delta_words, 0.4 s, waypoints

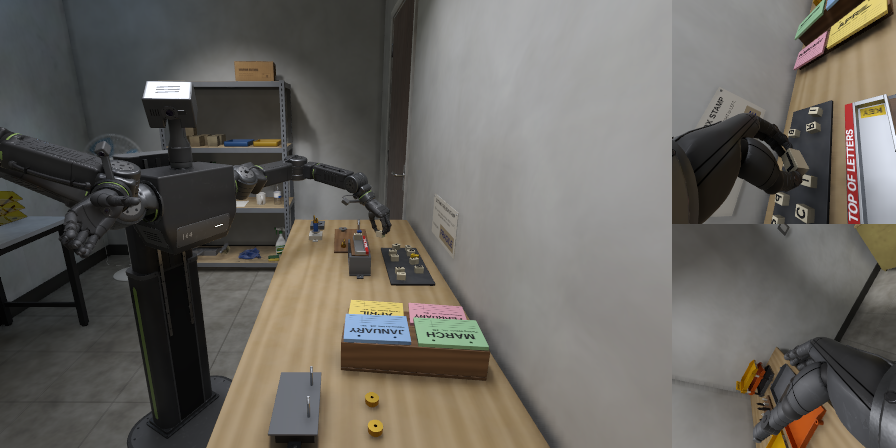R -350 158 538, 77 -2 -64, -59 38 -72, 81, tips 13 -10 103, 18 89 104, 3 90 105, -11 90 102, -24 88 86. L 166 427 1304, 19 98 8, -68 7 73, 27, tips 13 -18 105, 20 -58 106, 6 -58 106, -8 -35 49, -18 -34 45. Base. Camera 566, 0 29 96, 100 0 0

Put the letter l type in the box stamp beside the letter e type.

L left 35 away 16 tipnear 2 ccw 20 tipright 1 close 15t500497500i500501499m500501499r500501503l500501503 B500500500
